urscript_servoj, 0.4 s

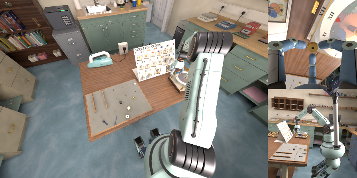R joints 41 42 75 8 56 144, 433 -397 87, 0 0 -100, -99 16 0, 33, tips 0 -24 132, 21 12 132, -21 12 132. Torso joints 222. Base. Head -24 55. Camera 41 180 679, 52 -23 -82, -41 -91 0
servoj([0.7184, 0.7245, 1.3163, 0.1317, 0.9746, 2.5160])
rq_move(196)
set_thumb([0.000, -0.024, 0.132])
set_index([0.021, 0.012, 0.132])
set_middle([-0.021, 0.012, 0.132])
set_torso([0.222])
set_base([0.000, 0.000, 0.0000])
set_head([-0.4200, 0.9597])

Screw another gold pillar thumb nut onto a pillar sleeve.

servoj([0.6410, 0.5421, 1.5819, 0.1244, 0.8888, 2.3280])
rq_move(191)
set_thumb([0.000, -0.026, 0.132])
set_index([0.023, 0.013, 0.132])
set_middle([-0.022, 0.013, 0.132])
set_base([0.000, 0.000, 0.0001])
set_head([-0.4180, 0.9584])
